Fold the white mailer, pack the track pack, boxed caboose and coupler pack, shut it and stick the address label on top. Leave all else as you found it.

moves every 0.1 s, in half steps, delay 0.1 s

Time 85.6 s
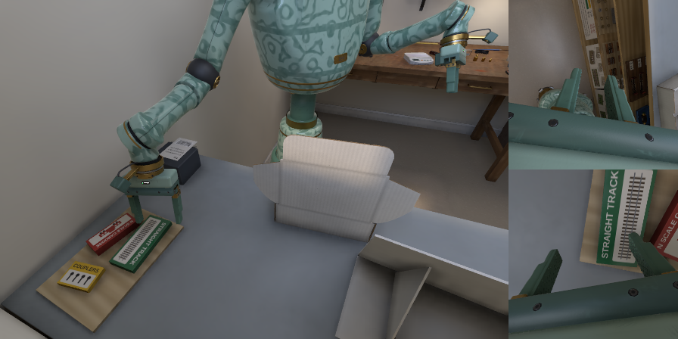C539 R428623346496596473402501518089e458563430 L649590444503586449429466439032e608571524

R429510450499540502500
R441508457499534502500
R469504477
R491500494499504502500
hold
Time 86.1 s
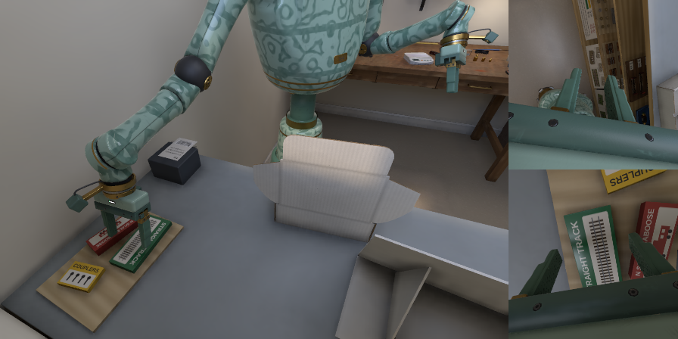C539 R418624339491596474407501536089e456557417 L649590443503586449429466439032e608571524

hold
hold
R502524501
R506546502
R506550502
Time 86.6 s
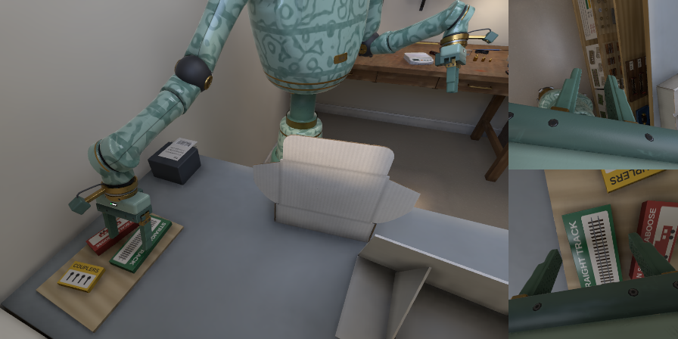C539 R418629339490596474407500536089e456557416 L649590444503586449429466439032e608571524

R502542501
R502526501500502500500
hold
hold
R499498502499500502476
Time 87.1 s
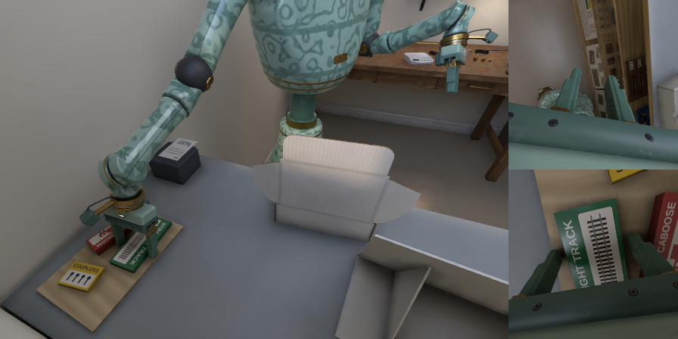C539 R419635339490596474407500537089e457556413 L649590444503586449429466439032e608571524

hold
R500500500
hold
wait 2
R507476504500496500500
R516452510500492500500
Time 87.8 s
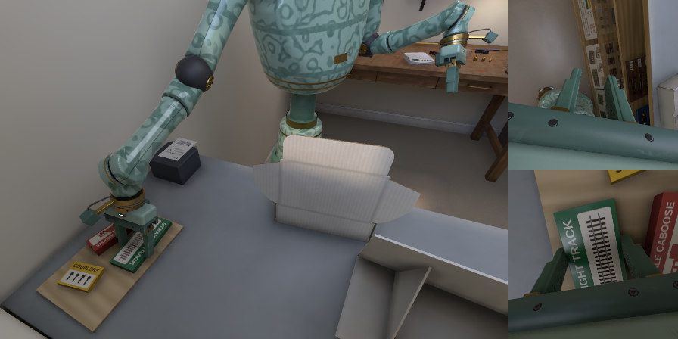C539 R419633340490596474407500536069e457557415 L649590443503586449429466439032e608571524

R526448519500484500500
R540458527501478498500
R554470537501470498500
R565480544501464498500
R570484548501462498500
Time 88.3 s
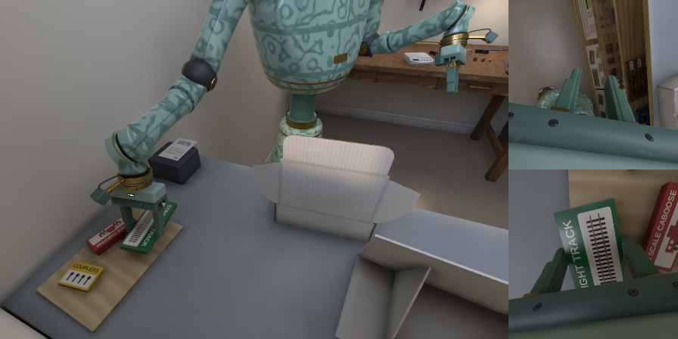C539 R429624347495596473402499517069e458563431 L649590443503586449429466439032e608571524

R570484548501460498500
R570484548501460498500
R571484550501460498500e512506557
R571484550501460498500
R572484548500462500500
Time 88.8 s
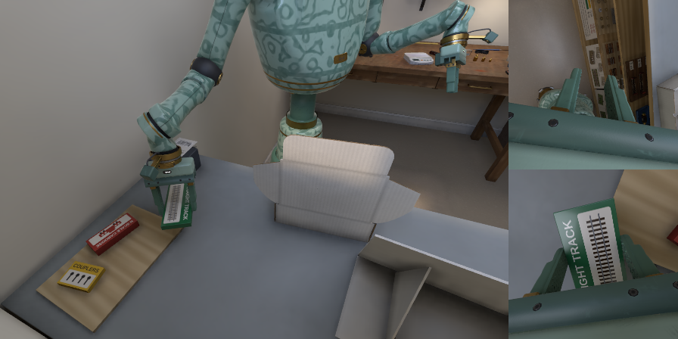C539 R448620360505596473402500481069e461565447 L649590443503586449429466439032e608571524

R574486547500462500500
R577486546501460498500
R579486546501460498500e505498536
R581488545501460498500e508498533
R584488543501460498500e507498529
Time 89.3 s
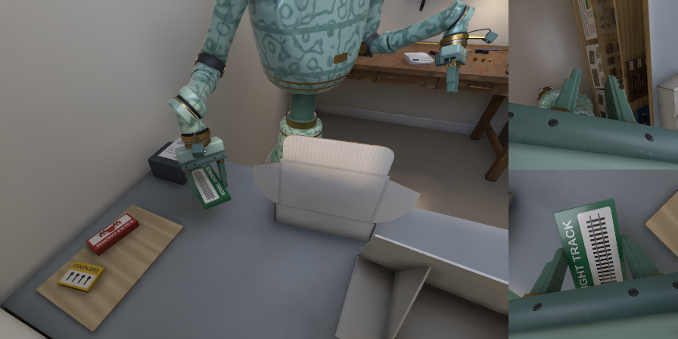C539 R470616373515596476416499445069e462564459 L649590444503586449429466439032e608571524

R582488543500460500500e506496524
R583488537500460500500e506498516
R587490532501462498500e507502504
R592492521501462498500e511508489
R597492508501460498500e516514471
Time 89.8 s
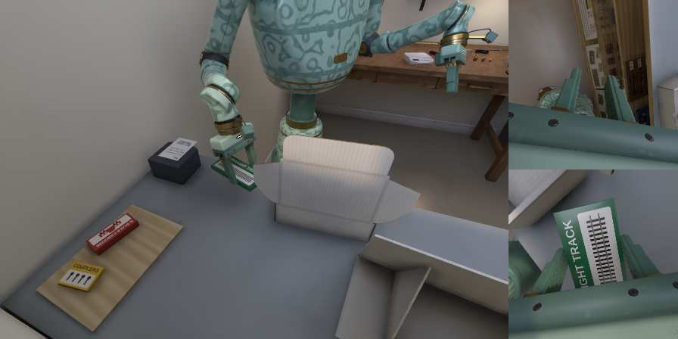C539 R493614382522596483441499419069e464565462 L649590444503586449429466439032e608571524

R602494492501462498500e524520450
R605496481500466500500e533524438
R605498472500472500500e545524433
R604498468500478500500e555520434
R602500465501486498500e564518439
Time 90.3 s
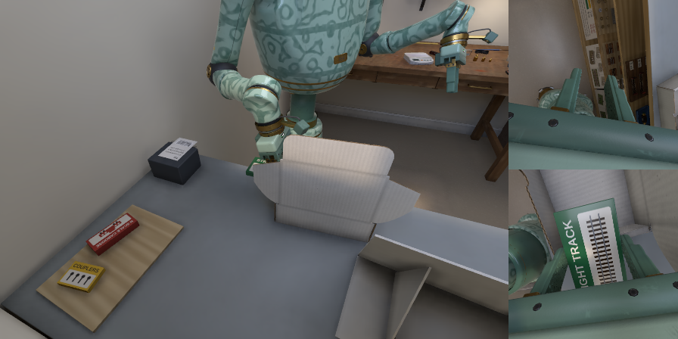C539 R518613378525596490465500406069e475571446 L649590444503586449429466439032e608571524

R598504466501494498500
R585516469
R571530474
R551546481
R532558488498500499500
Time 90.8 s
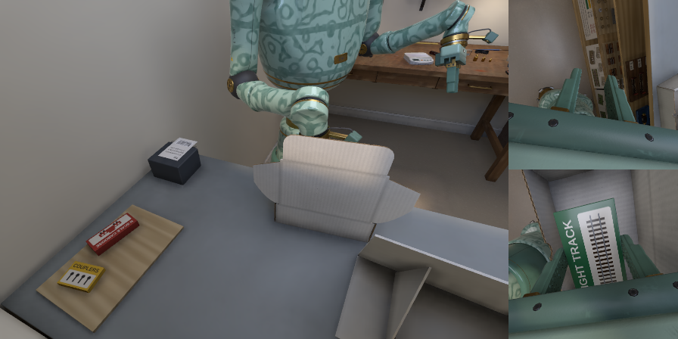C539 R542620369526596492470500405069e489573435 L649590444503586449429466439032e608571524

R516564496
R506564500
R500558500
R498548501
R498528501
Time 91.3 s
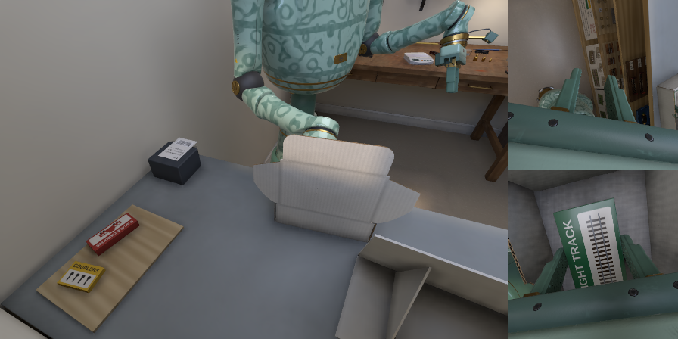C539 R545636368526596492470500405069e490572432 L649590444503586449429466439032e608571524

hold
hold
hold
hold
R498500499500500500514
hold
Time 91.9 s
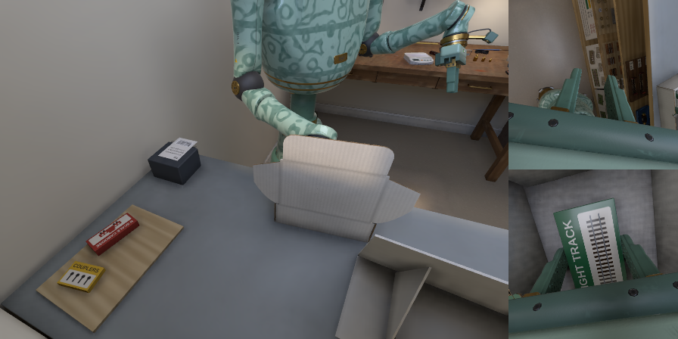C539 R544637368526596491470500405070e490572432 L649590444503586449429466439032e608571524

hold
hold
R499494502
R499464502
R499434502e503502511
R498424501e506502510
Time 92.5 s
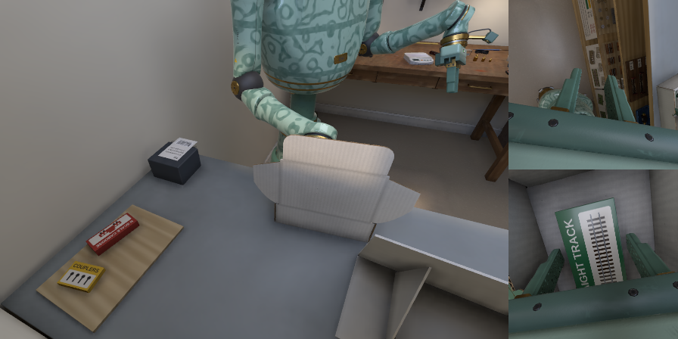C539 R544630368526596491470500405083e490572434 L649590443503586449429466439032e608571524

R491426502500500500483e502500509
R477436508501500498500
R458450516501500496500
R437468525500500494500
R419480530498500493500
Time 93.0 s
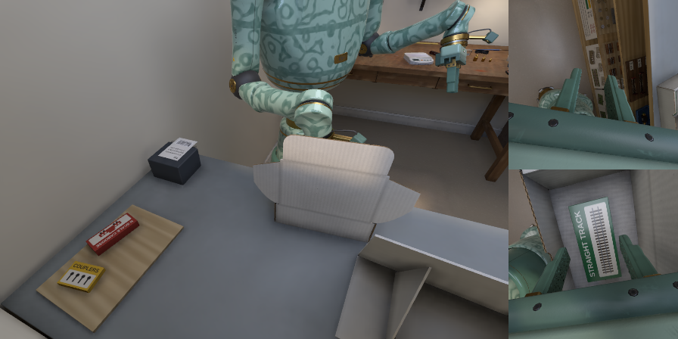C539 R536615371529595490469500405066e484572439 L649590443503586449429466439032e608571524

R408488535498502493500e427486557
R403494538498504491500e429480564
R403498536498508493500e436476568
R406498533499516496500e449472567
R407500531501524498500e463472569
